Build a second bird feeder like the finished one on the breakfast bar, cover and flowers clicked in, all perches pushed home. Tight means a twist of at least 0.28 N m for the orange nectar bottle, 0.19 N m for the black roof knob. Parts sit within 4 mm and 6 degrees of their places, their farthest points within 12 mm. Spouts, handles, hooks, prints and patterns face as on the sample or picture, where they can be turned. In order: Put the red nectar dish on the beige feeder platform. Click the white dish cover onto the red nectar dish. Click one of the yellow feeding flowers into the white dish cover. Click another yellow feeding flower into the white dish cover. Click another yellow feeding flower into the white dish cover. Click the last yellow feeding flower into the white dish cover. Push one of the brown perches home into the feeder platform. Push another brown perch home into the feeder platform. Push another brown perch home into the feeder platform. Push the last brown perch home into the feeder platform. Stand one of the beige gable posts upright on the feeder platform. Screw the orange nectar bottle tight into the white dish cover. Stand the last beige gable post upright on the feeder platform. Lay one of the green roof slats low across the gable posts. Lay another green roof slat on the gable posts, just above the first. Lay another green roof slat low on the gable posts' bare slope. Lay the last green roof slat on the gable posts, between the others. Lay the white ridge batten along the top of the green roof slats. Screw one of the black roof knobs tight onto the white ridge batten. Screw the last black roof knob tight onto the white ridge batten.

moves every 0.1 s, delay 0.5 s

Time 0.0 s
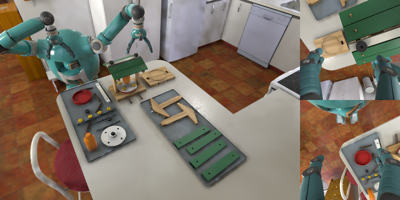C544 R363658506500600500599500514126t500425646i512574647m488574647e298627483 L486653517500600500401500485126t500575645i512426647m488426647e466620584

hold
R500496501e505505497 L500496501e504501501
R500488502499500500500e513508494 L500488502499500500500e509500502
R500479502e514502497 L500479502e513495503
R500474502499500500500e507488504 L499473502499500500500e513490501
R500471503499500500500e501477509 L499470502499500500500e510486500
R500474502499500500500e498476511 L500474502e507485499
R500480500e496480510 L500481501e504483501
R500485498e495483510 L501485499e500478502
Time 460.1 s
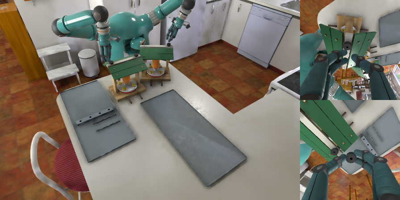C544 R447640476500600500496500400017t500484645i512517646m488518646e383610500 L535645541458591496508500400007t500511646i512486646m488489647e573596616

R539501550501457500500 Lt500501501m500499500
R532501554501456499500
R524502558500457499500
R517507560500458500500e531497507
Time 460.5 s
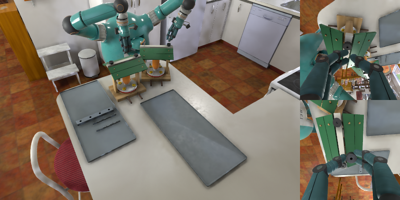C544 R470637492499600500557500418017t500484645i512517646m488518646e401606497 L536645541458591496508500400002t500509644i512489646m488491646e573596616

R512515554501461500500
R510521544501467500500
R506521528501479500500
R502514513501490500500
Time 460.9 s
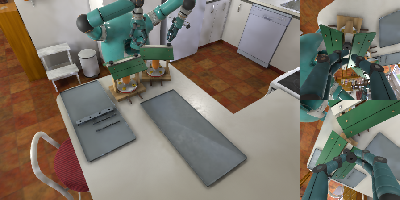C544 R487638514499600500595501469017t500484645i512517646m488518646e419604498 L536645541458591496508500400004t500511645i512490646m488490646e573596616

R500507504
hold
hold
hold
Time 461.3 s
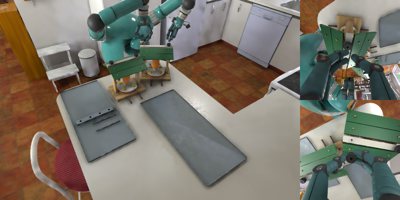C544 R494643537500600499597501526017t500484645i512517646m488518646e433605500 L536645541458591496508500400004t500511646i512490646m488490646e573596616

hold
R499503501500498500500 L499502499
R498506502500495500500 L499505499
R496510504500492500500 L498508499501500500500
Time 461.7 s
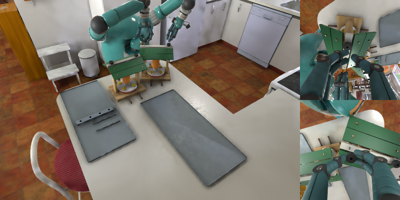C544 R494647540500600500594500535017t500484645i512517646m488518646e435607499 L536645541458591496508500400004t500511646i512490646m488490646e573596616

R495512505500490499500 L498509499
R496511503500493499500e498503498 L499508499
R498508501500497500500 L500507499
R499505501 L500505500
R500504501 L500503500
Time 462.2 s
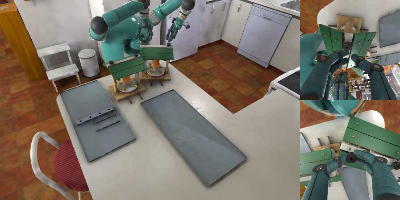C544 R494649541500600500593500538017t500484645i512517646m488518646e435608499 L535646541458591496508500400004t500511646i512490646m488490646e573596616

hold
hold
Li500500501
hold
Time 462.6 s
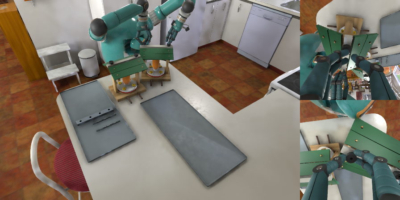C544 R492653542500600500588500547017t500484645i512517646m488518646e434609498 L535650541458591497508500400004t500511646i512490646m488490646e574597615

Li500499501
L500502500i500499501
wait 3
Li500498502
hold
hold
R501500500500506500500t500520491i500485494m500483494 Li500497502
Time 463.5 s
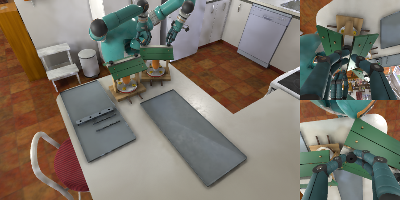C544 R492654542500600500588500547017t500484645i512517646m488518646e435610497 L535650541458591497508500400003t500511646i512491646m488490646e574597615

R500501500500516500500t500524488i500481493m500480492
R500501500500528500500i500481492m500479491
R500502500500538500500m500480492 Li500496501
R500501501500543500500i500482493
R500502501500545500500
R501502501500546500500
R501501500500546500500 L501503500i500496502
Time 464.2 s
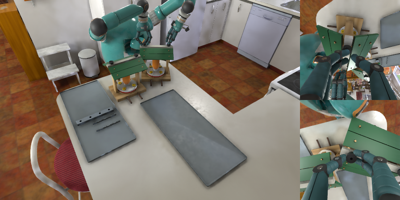C544 R492654542500600500595500532016t500484645i512516646m488518646e434609498 L535650541458591497508500400003t500511646i512491647m488490646e574597615

R501501500500545500500t500522489i500483493
R501501500500545500500
R501501500500545500500
R501502500500545500500
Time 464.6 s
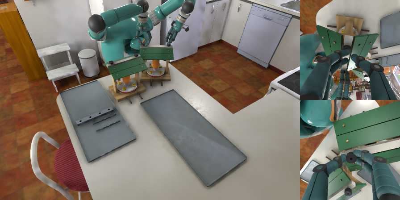C544 R492655543500600500595500469015t500484645i512516646m488517646e432605500 L535650541458591497508500400003t500511646i512491646m488490646e574597615

R501501500500545500500
R501501500500546500500
R501501499500546500500 Li500495503
R501501499501545500500
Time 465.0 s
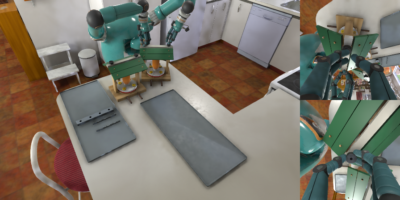C544 R493654543500600500555500417016t500484645i512516646m488517646e431600502 L535650541458591497508500400003t500511646i512491646m488490646e574597615

R501501499501545500500 L500502500
R500501499500546500500
R500501499500545500500
R501501499500545500500
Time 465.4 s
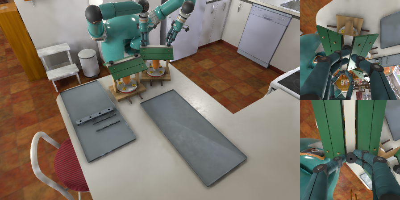C544 R493655543500600499491499400016t500484645i512516646m488517646e429595506 L535650541458591497508500400003t500511646i512491646m488490646e574597615

R500501499500545500500
R500501499500546500500
R500501499500546500500
R500501499500545500500
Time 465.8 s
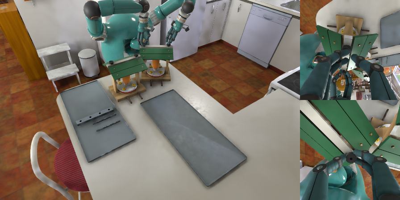C544 R494655542500600500431500428016t500484645i512516646m488517646e427591509 L535650541458591497508500400004t500511646i512490647m488490646e574597615

R500501499500545500500 Li500496501
R499501499499545500500
R499501499499545500500
R499501499500546500500
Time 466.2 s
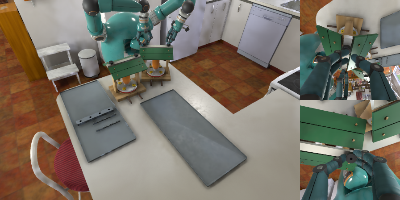C544 R494655542500600500401500486016t500484645i512516646m488517646e426586513 L535650541458591497508500400004t500511646i512490647m488490646e574597615

R499501499500546500500
R499501499500545500500
R499501500500545500500 L501503500
R499502500499545500500
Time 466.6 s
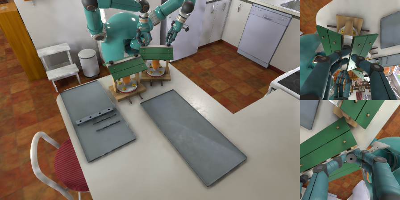C544 R493655542500600500413500550016t500484645i512516646m488517646e424582518 L535650541458591497508500400004t500511646i512490647m488490646e574597615

R499501500499546500500
R499501500500545500500 Li500496502
R499502500500545500500
R499501500500545500500
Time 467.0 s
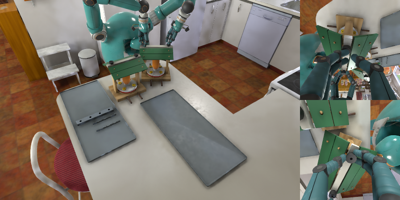C544 R493655541500600500464500593016t500484645i512516646m488517646e423577525 L535650541458591497508500400004t500511646i512490646m488490646e574597615

R500501501500544500500
R500501501499538500500
R500501500499529500500
R500501500500516500500
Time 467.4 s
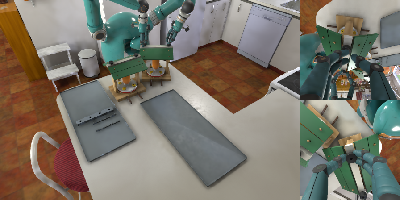C544 R493655542500600500530500595016t500484645i512516646m488517646e422573533 L535650541458591497508500400004t500511646i512490646m488490646e574597615

hold
hold
R500500500t500517492i500487495m500486495e500504490
R500499500500498500500t500506498i500496499m500495499e499506486
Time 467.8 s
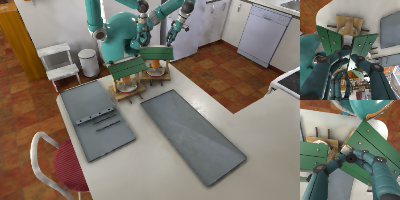C544 R492655542500600500578500562016t500484645i512516646m488517646e423570540 L535650541458591497508500400004t500511646i512490646m488490646e574597615

R500498499500491500500t500499500i500501500m500501500e499509480
R500497500500481501500t500498500i500502500m500502500e500514471
R501498500500466501500t500497500i500503500m500503500e502523459
R502499498501452500500t500496500i500503500m500503500e504529455 Li500497502
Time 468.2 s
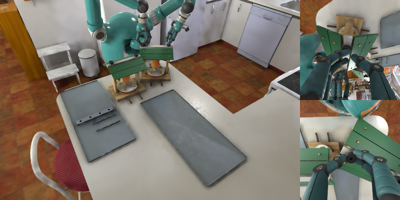C544 R492655542500600500584500554016t500484645i512516646m488517646e423570540 L535650541458591497508500400004t500511646i512490646m488490646e574597615

R502500498501445500500t500492500i500507500m500507500
R502499499500444500500
R502500500500444500500m500504500
R502500500501444500500m500501500
